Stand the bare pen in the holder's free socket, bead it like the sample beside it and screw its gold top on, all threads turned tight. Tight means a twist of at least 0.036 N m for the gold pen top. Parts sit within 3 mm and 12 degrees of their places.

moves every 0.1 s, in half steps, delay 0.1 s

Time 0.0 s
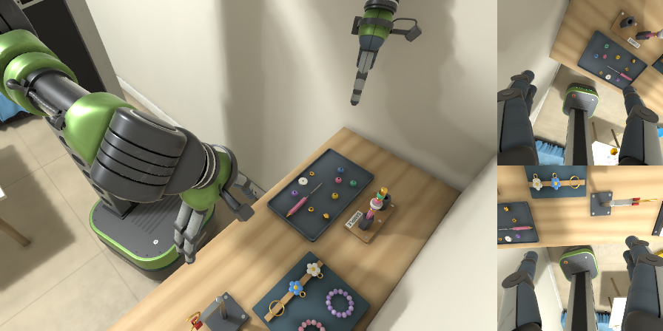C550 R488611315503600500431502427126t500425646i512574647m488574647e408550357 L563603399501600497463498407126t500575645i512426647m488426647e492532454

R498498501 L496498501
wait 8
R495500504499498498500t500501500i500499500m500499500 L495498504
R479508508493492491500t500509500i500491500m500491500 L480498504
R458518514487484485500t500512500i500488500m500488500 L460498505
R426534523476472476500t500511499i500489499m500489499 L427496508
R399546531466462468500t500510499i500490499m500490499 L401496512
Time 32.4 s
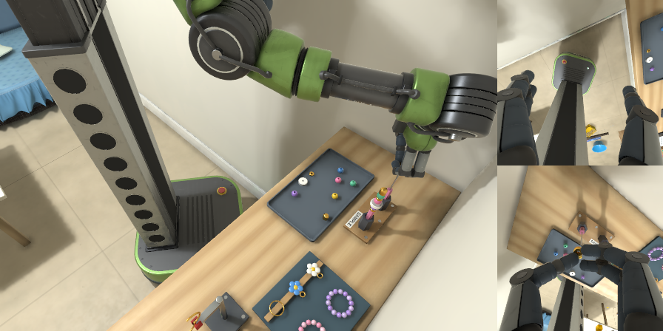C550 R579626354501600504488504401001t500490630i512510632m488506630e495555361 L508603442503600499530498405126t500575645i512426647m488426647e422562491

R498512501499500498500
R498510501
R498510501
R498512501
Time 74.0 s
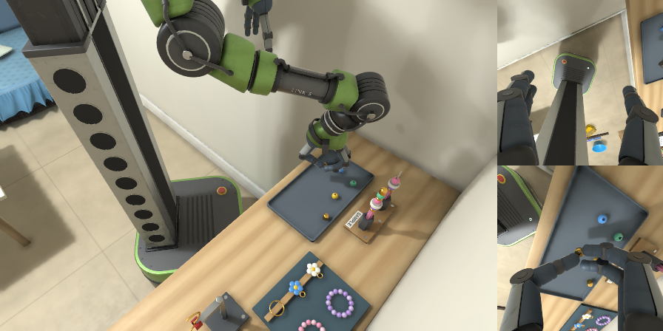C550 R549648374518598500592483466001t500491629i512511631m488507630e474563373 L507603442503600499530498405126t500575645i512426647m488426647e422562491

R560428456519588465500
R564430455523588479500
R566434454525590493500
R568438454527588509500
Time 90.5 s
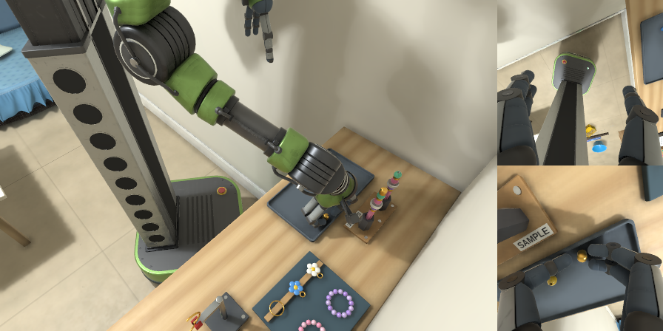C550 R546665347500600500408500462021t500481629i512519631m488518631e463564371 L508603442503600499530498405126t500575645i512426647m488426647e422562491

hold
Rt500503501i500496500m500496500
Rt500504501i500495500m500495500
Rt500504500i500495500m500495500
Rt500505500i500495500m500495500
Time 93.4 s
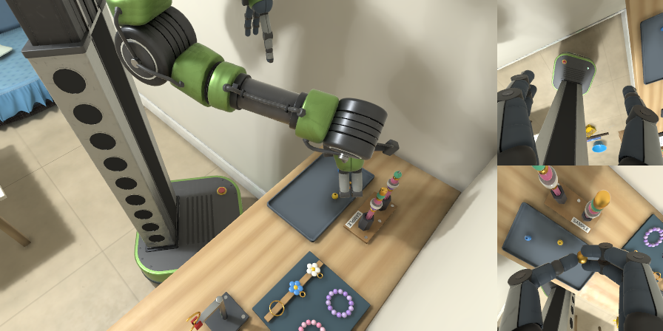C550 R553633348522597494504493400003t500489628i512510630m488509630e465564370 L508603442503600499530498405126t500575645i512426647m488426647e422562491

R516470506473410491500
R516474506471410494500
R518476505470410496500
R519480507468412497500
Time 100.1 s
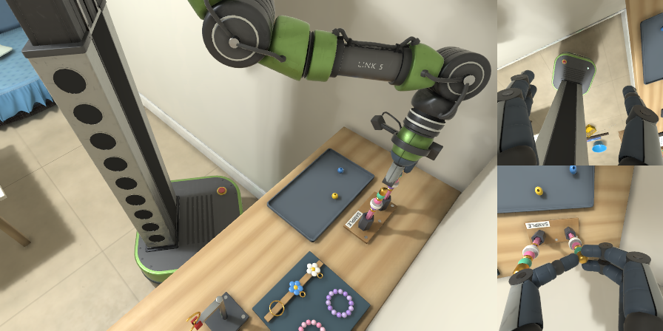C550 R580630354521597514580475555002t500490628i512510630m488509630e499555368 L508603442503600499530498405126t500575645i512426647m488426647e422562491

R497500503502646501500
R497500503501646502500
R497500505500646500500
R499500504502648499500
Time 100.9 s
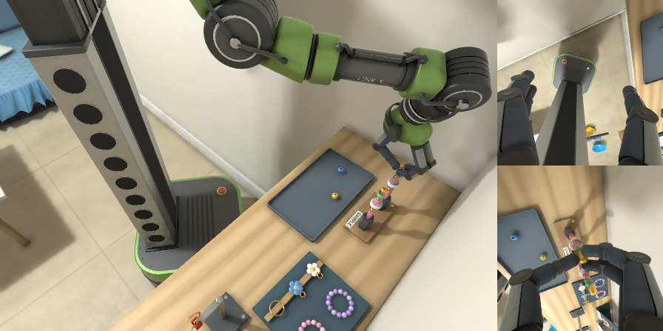C550 R580630354510597477540475412002t500490628i512510630m488509630e498554366 L508603442503600499530498405126t500575645i512426647m488426647e422562491

R501500502501646498500
R502500499501646498500
R502500499501648498500
R502500499501648498500
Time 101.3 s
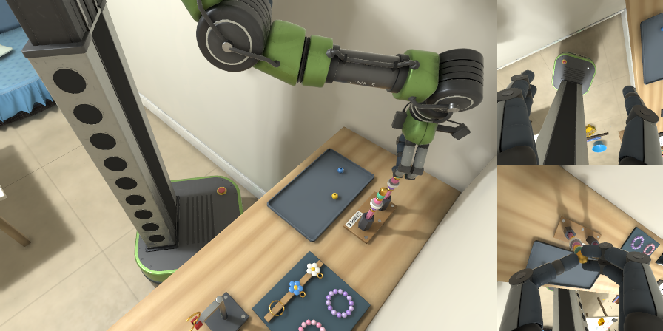C550 R580630354489597478457475413002t500490628i512510630m488509630e495556366 L508603442503600499530498405126t500575645i512426647m488426647e422562491

R502500499501646498500
R501500498499646498500
R499500498499638498500
R500500500499598498500
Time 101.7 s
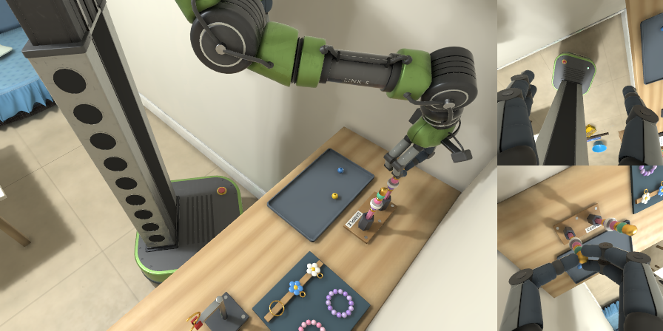C550 R580630354476597494406475477002t500490628i512510630m488509630e493557367 L508603442503600499530498405126t500575645i512426647m488426647e422562491

hold
hold
R498500501500504500500t500502500i500495497m500496497
hold
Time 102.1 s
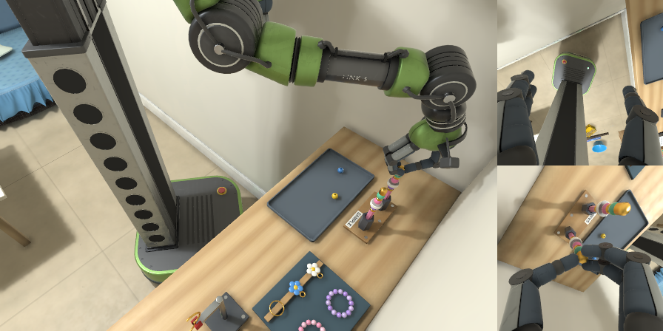C550 R581630354476597500403476498002t500490628i512510630m488509630e493557368 L508603442503600499530498405126t500575645i512426647m488426647e422562491

hold
R498502499500490500500t500501500i500497499m500498499
R498504499500474500500t500500499i500500501m500500501
R496504499499434502500t500498500i500502500m500502500
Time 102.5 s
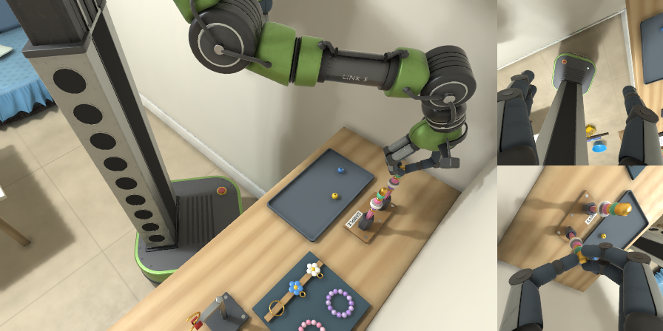C550 R581630354477597499403477493003t500490628i512510631m488509630e493557367 L508603442503600499530498405126t500575645i512426647m488426647e422562491

R494504502499394502500t500497500i500503499m500503500
R497504503500366500500t500496501i500504500m500504500
R499500502502354499500t500497500i500503500
R499498502502352499500m500503500
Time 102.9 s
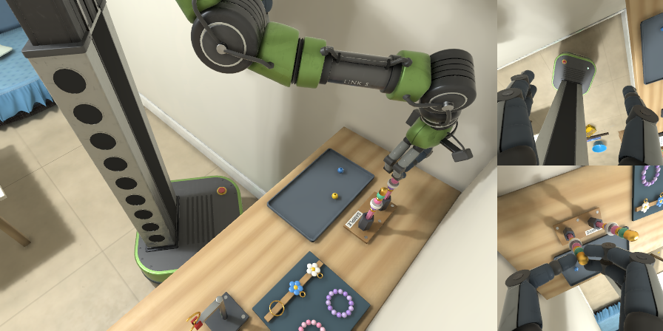C550 R580631353482597483430475433011t500486629i512514631m488513630e494556367 L508603442502600499530498405126t500575645i512426647m488426647e422562491

R497496503502352499500t500499500
R497496503502352499500t500499501
R497498503502352499500t500499501
R496500501500352500500
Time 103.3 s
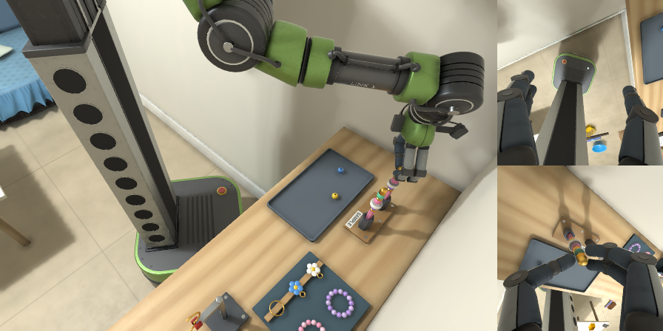C550 R580631353502597475508475403013t500485629i512515630m488515630e497555366 L508603442503600499530498405126t500575645i512426647m488426647e422562491

R496498501500352500500
R496498501501354502500
R496498501501354502500
R496498499501354502500
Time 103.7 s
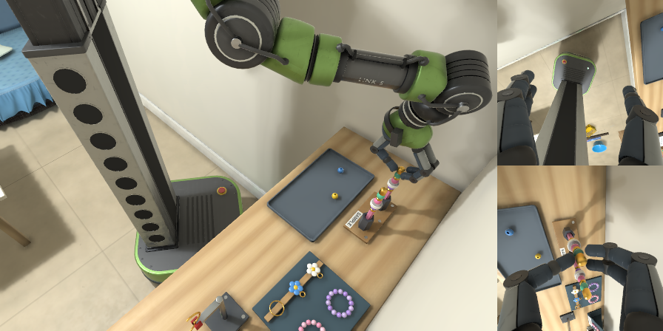C550 R581631353521597486580475445013t500484629i512515630m488515630e500554366 L508603442503600499530498405126t500575645i512426647m488426647e422562491

R498498499501352502500
R498498499500352500500
R498498501500352500500
R498498501498354501500
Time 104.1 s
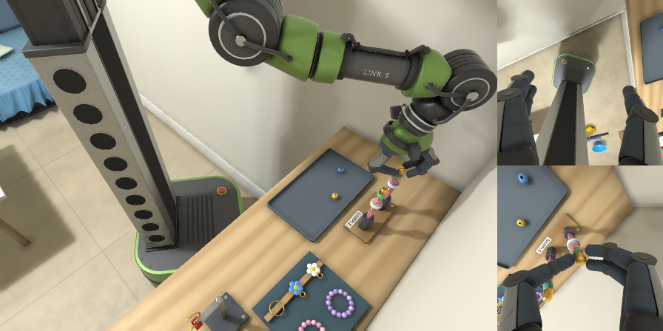C550 R581631353524597507593475526013t500484629i512515630m488515630e500554367 L508603442503600499530498405126t500575645i512426647m488426647e422562492

R498496501498354501500
R498498499498352501500
R498498499498352501500
R498498499498352501500
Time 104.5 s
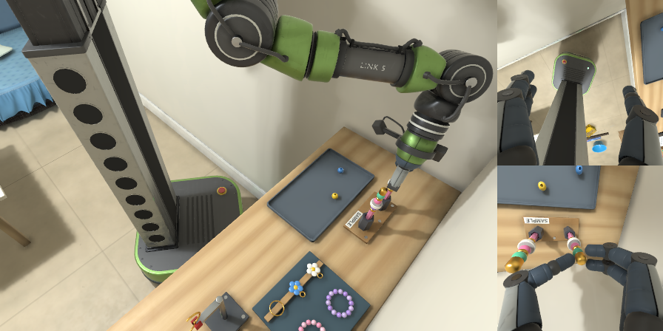C550 R581631353510597523539475589013t500484629i512515630m488515630e498555368 L508603442503600499530498405126t500575645i512426647m488426647e422562492

R500498500498354501500
R500498500498354499500
R500498500498362499500
R499500498498402499500
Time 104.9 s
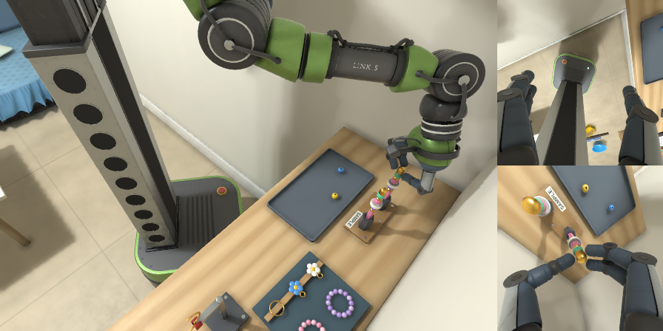C550 R581631354489597522457475587013t500484629i512515630m488515630e495556368 L508603442503600499530498405126t500575645i512426647m488426647e422562491

R499498498499448498500
hold
hold
hold
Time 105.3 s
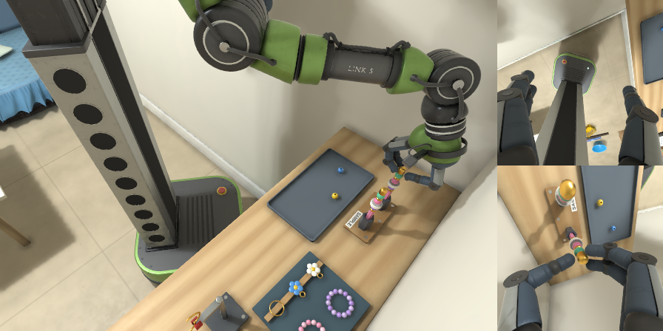C550 R581631353485597519438476575013t500484629i512515630m488515630e494557368 L508603442503600499530498405126t500575645i512426647m488426647e422562491

hold
hold
hold
R497498503
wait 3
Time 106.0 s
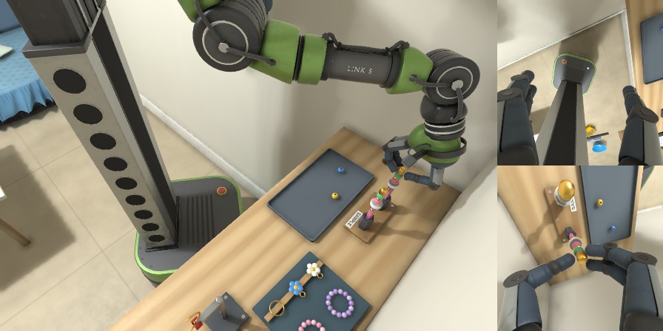C550 R581631353485597519439476575013t500484629i512515630m488515630e494557368 L508603442503600499530498405126t500575645i512426647m488426647e422562491

R496498501500510500500t500504500i500496500m500496500
R496498499500526500500t500505500i500495500m500495500
R496498499500566500500t500505500i500495500
R496498499500604500500t500499500i500500499m500495500
R496498499500632500500i500501499m500495500
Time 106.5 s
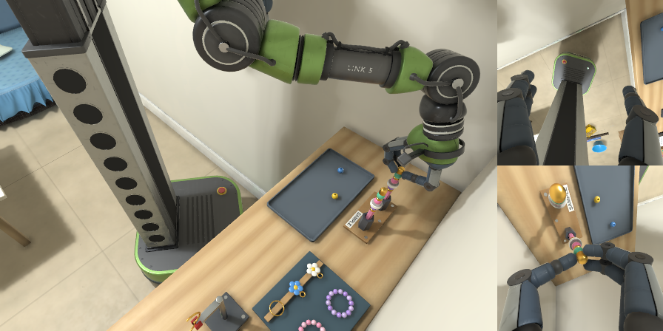C550 R580631353490597522458475587006t500488630i512512631m488510630e495556368 L508603442503600499530498405126t500575645i512426647m488426647e422562491

R496498499498644501500t500499499m500495500
R496498499498646501500t500502499i500499500m500501500
R496498501499646502500t500504498i500497499m500500498
R496498501501646502500t500506497i500496498m500498498
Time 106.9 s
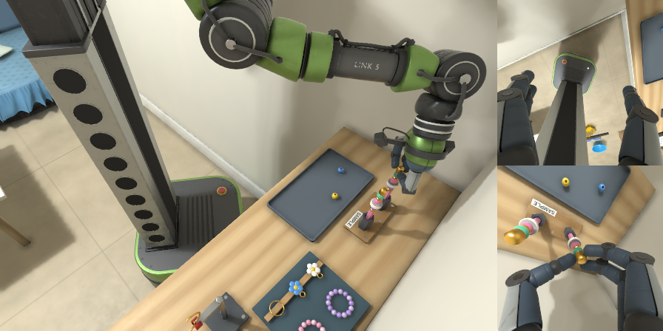C550 R580631354510597523538475589006t500487629i512513630m488507631e498555368 L508603442503600499530498405126t500575645i512426647m488426647e422562491

R496498501500648500500i500496498m500497498
R496498501500648500500
R496498501501648502500i500496498
R497498503501646502500
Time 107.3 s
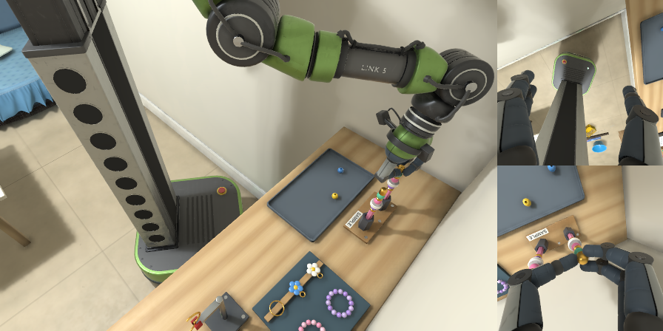C550 R580631354524597507593475528003t500489628i512512630m488506629e500554367 L508603442503600499530498405126t500575645i512426647m488426647e422562492

R497498503501646502500
R499498502500646500500
R499498502500648500500
R499498502502648499500
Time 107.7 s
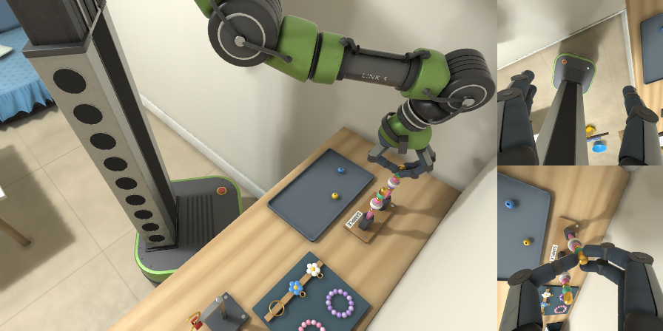C550 R581631354521597486581475446002t500489628i512512630m488506629e500554366 L508603442503600499530498405126t500575645i512426647m488426647e422562491

R499498502502648499500
R498498501502648499500
R498498501502648499500
R498498501502648499500
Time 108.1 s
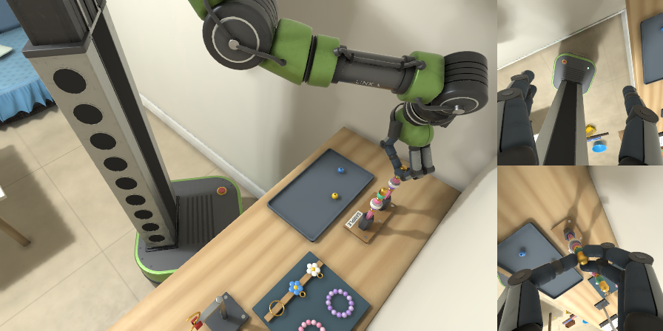C550 R581631353502597475509475404002t500489628i512512630m488506629e497555366 L508603442503600499530498405126t500575645i512426647m488426647e422562491

R501498502502646499500
R501498502502646499500
R500498500500646500500
R498498501499646498500
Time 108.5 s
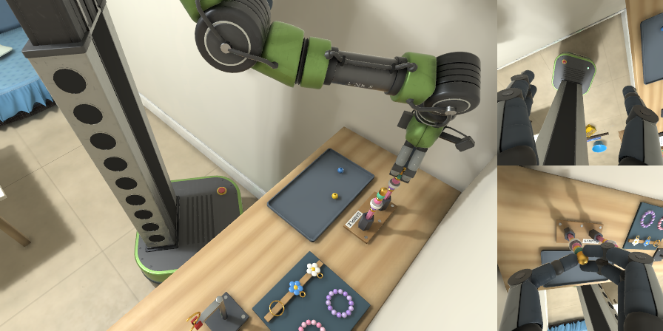C550 R580631353482597483432475431002t500489628i512512630m488506629e495556367 L508603442503600499530498405126t500575645i512426647m488426647e422562491

R500498500499638498500
R501498502499598496500
R501498502499552498500
hold
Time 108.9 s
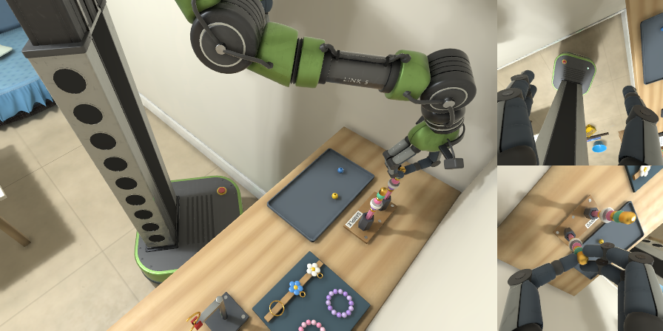C550 R581631353476597498403476494002t500489628i512512630m488506629e493557367 L508603442503600499530498405126t500575645i512426647m488426647e422562491

Ri500495498m500499501
hold
hold
R498496501500490500500t500502499i500498499m500500499
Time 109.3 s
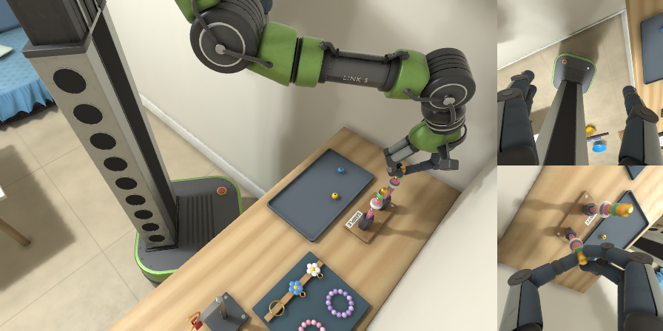C550 R581631354476597499403476498002t500489628i512511630m488506630e493557368 L508603442503600499530498405126t500575645i512426647m488426647e422562491

R496496501500474500500t500501500i500501500m500500499
R496496501500436500500t500498500i500502500m500502499
R497498503500396500500t500497500i500503500m500503500
R497498503502368499500t500496500m500504500
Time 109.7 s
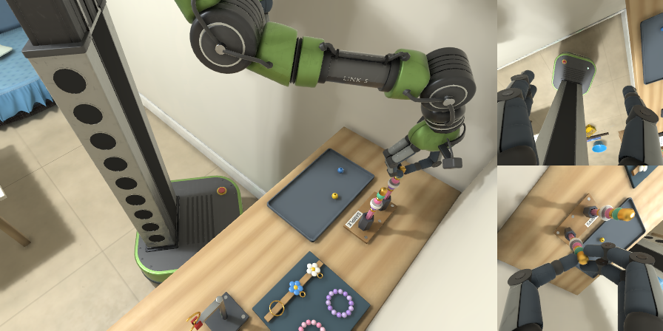C550 R580631353476597493406475476005t500488628i512514630m488507629e493557367 L508603442503600499530498405126t500575645i512426647m488426647e422562491

R497498503502356499500i500502500
R497498503502352499500t500499500i500501500m500504500
R497500503502352499500t500499500i500499500m500505500
R499498502502352499500t500499501i500499500m500504501
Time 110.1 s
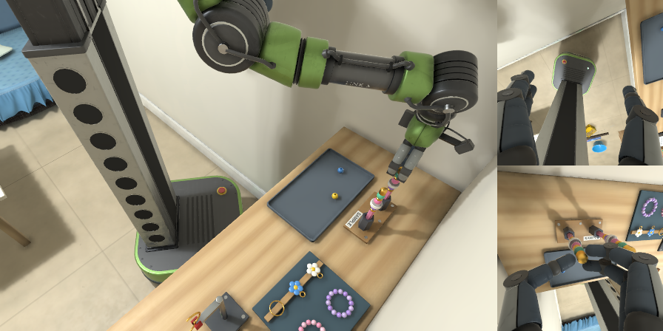C550 R580631353488597478457475413011t500485628i512516630m488511630e496556366 L508603442503600499530498405126t500575645i512426647m488426647e422562491

R496498501502354499500m500503501
R496498501502354499500
R496498501500352500500
R496498501500352500500
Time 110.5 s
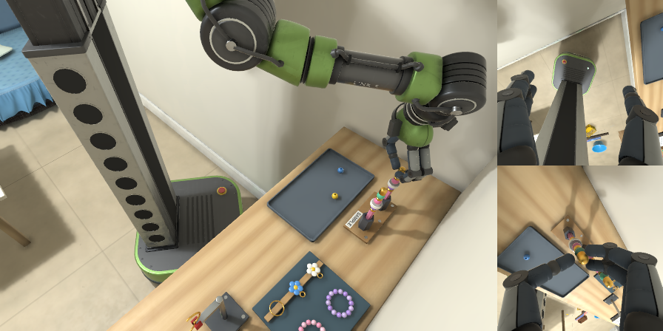C550 R580631353510597477539475411013t500484629i512515630m488515630e499554366 L508603442503600499530498405126t500575645i512426647m488426647e422562491

R496498501500352500500
R496498499501354502500
R498498499501354502500
R498498499499354502500
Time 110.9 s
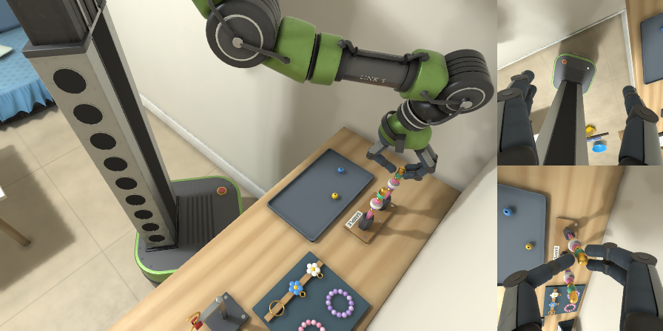C550 R580631353524597493593475474014t500484629i512515630m488515630e500554366 L508603442503600499530498405126t500575645i512426647m488426647e422562492

R498498499498352501500
R498498501498352501500
R498498501498352501500
R498498501498354501500
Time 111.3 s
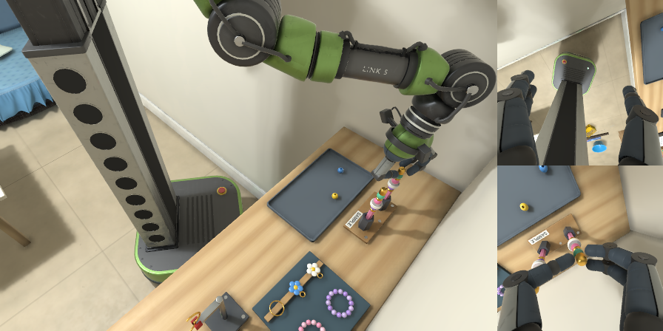C550 R581631353521597514579475555014t500484629i512515630m488515630e499554368 L508603442503600499530498405126t500575645i512426647m488426647e422562492

R498498499498354501500
R498498499498352501500
R499498498498352501500
R500498500498352501500
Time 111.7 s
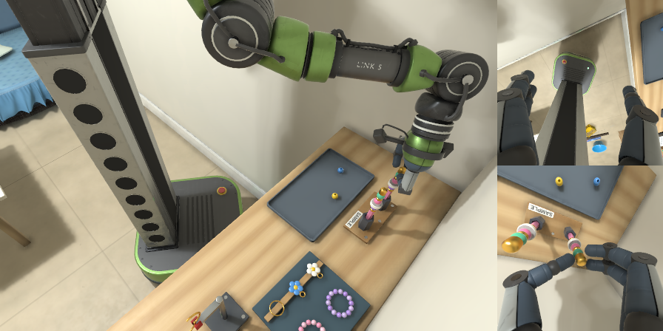C550 R581631354502597525508475597014t500484629i512515630m488515630e496556368 L508603442503600499530498405126t500575645i512426647m488426647e422562492

R500498500499362498500
R500498500499402498500
hold
hold
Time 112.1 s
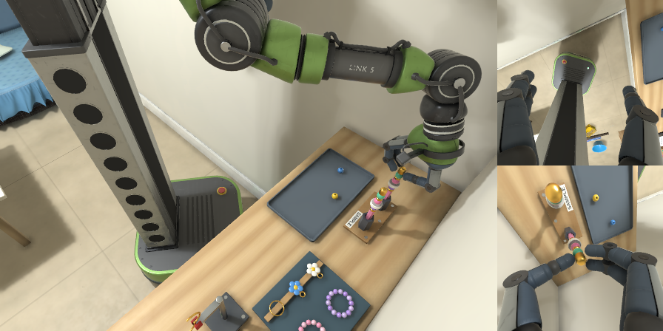C550 R581631353485597520441475577014t500484629i512515630m488515630e494557368 L508603442503600499530498405126t500575645i512426647m488426647e422562491

hold
hold
hold
R496498501500510500500t500505500i500496500m500495500
R496498499500526500500
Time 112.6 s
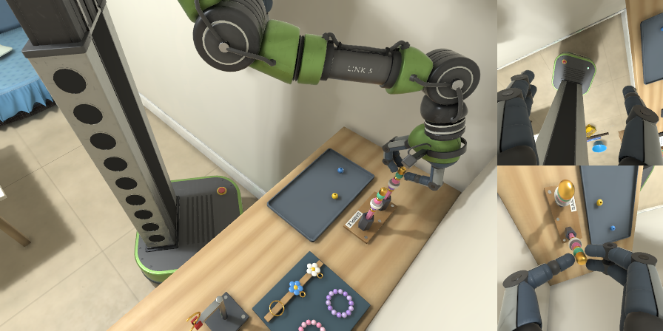C550 R581631353485597519439476575013t500484629i512515630m488515630e494557368 L508603442503600499530498405126t500575645i512426647m488426647e422562491

R496498499500564500500t500505500i500496500m500495500
R494498500500604500500t500500499i500500501m500495500
R494498502500632500500t500501499i500499500m500499500
R496498499498644501500t500503498i500498499m500499499
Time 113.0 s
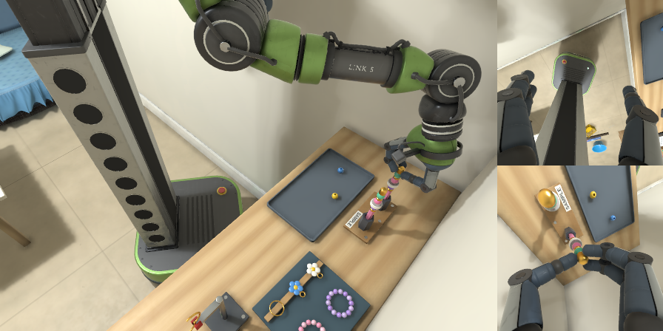C550 R580631353494597524475475594006t500488629i512512631m488509631e495556368 L508603442503600499530498405126t500575645i512426647m488426647e422562491

R498498499498646501500t500506497i500496498m500498498
R496498501498648501500
R496498501501648502500i500496498m500496498
R496498501501648502500
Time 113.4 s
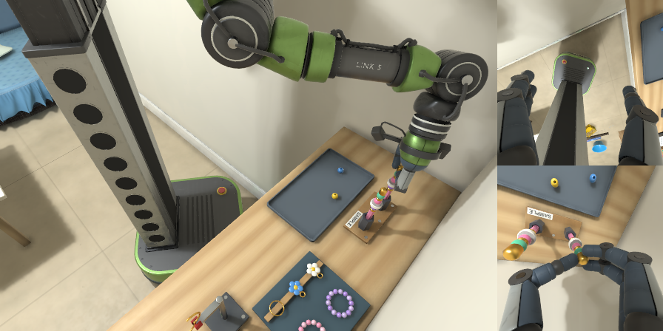C550 R580631354515597520556475579003t500490628i512511630m488510630e498555368 L508603442503600499530498405126t500575645i512426647m488426647e422562491

R496498501501646502500t500504498
R496498501500646500500
R497498503500646500500
R497498503501646502500
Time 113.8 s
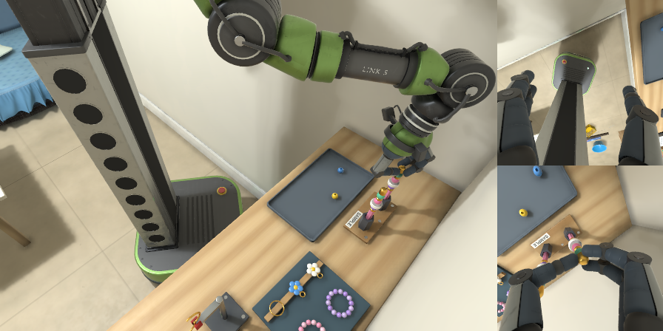C550 R580631354525597502597475507003t500490628i512511630m488509630e500554367 L508603442503600499530498405126t500575645i512426647m488426647e422562491

R499498502501648502500
R499498502501648502500
R499498502502648499500
R499498502502648499500
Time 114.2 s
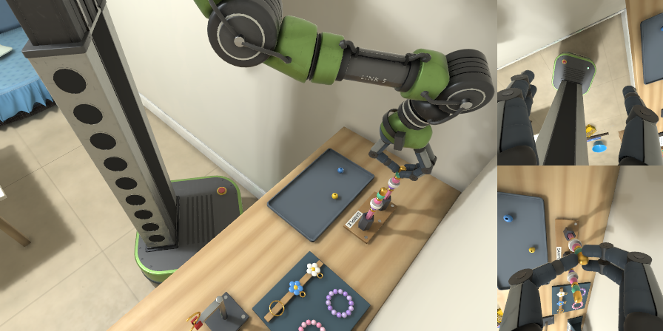C550 R581631354517597482567475430003t500490628i512511630m488509630e500554366 L508603442503600499530498405126t500575645i512426647m488426647e422562491

R498498501502648499500
R498498501502648499500
R498498501502646499500
R501498502500646500500
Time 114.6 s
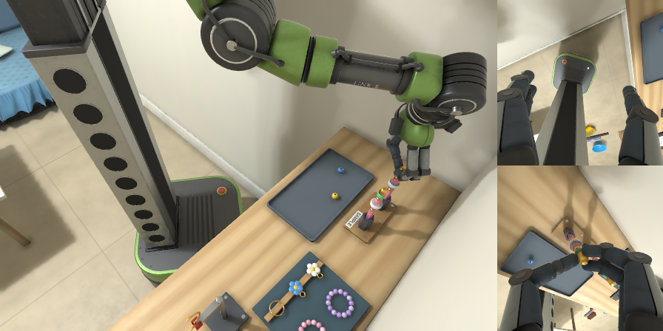C550 R581631353497597476488475404003t500490628i512511630m488509630e496555366 L508603442503600499530498405126t500575645i512426647m488426647e422562492

R500498500500646500500
R500498500499646498500
R500498500499648498500
R500498500501640498500
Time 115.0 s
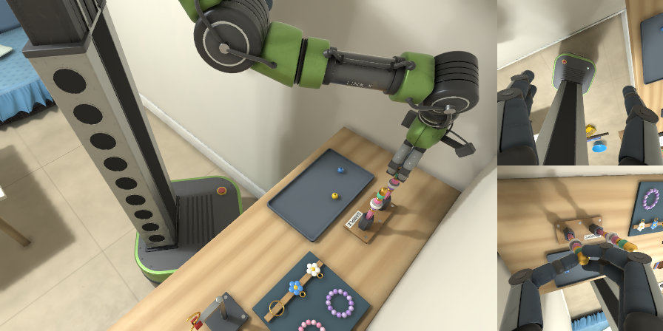C550 R580631353479597487418475448003t500490628i512511630m488509630e494557367 L508603442503600499530498405126t500575645i512426647m488426647e422562491

R501498502501598498500
hold
R499498502499518498500
hold
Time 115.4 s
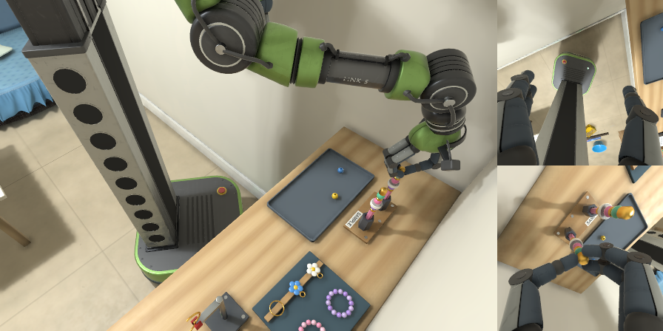C550 R581631353476597500403476497003t500490628i512511630m488509630e493557367 L508603442503600499530498405126t500575645i512426647m488426647e422562491

hold
Rt500503499i500495498
R498498501500494500500t500502500i500498499m500498499
R498498501500484500500t500500499i500501500m500499500
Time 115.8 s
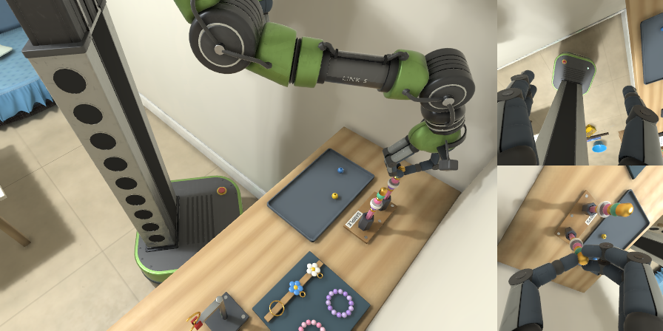C550 R581631354476597500403476498003t500490629i512510630m488509630e493557367 L508603442503600499530498405126t500575645i512426647m488426647e422562491

R496498501498456501500t500499499i500502500m500502500
R496498501498414501500t500497500i500503500m500503500
R497498503500380500500t500497500i500503500m500504500
R497498503500360500500t500497500i500503500
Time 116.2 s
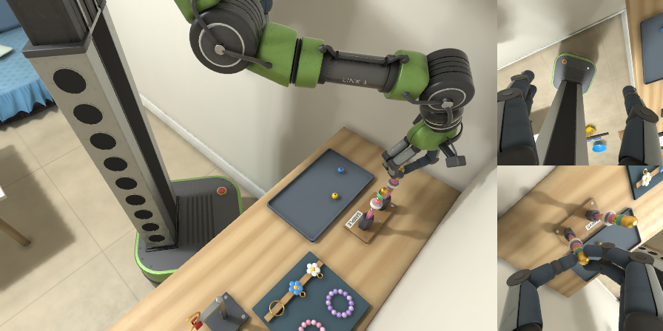C550 R580631353478597489413475458009t500487629i512514630m488512630e493557367 L508603442503600499530498405126t500575645i512426647m488426647e422562491

R497498503502354499500
R497498503502352499500i500501500m500502500
R497498503502352499500t500499501
R499498502502352499500
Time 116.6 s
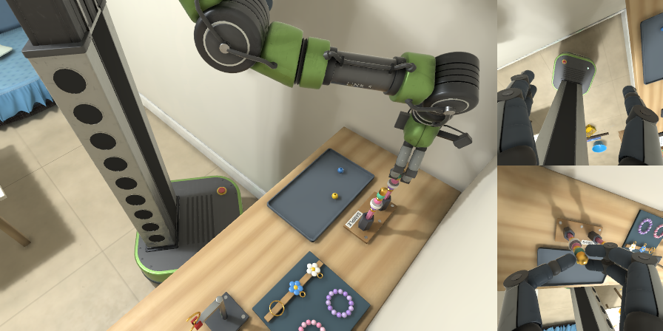C550 R580631353494597476477475406013t500485629i512515630m488514631e496556366 L508603442503600499530498405126t500575645i512426647m488426647e422562491

R496498501500354500500m500501500
R496498501500354500500t500499500
R496498501501354502500
R496498501501352502500
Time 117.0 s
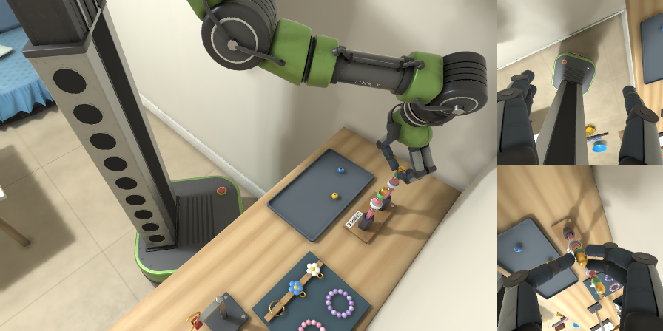C550 R580631353515597480557475422014t500484629i512515630m488515631e499554366 L508603442503600499530498405126t500575645i512426647m488426647e422562491

R496498499501352502500
R496498499501354502500
R498496499501354502500
R498496501500354500500
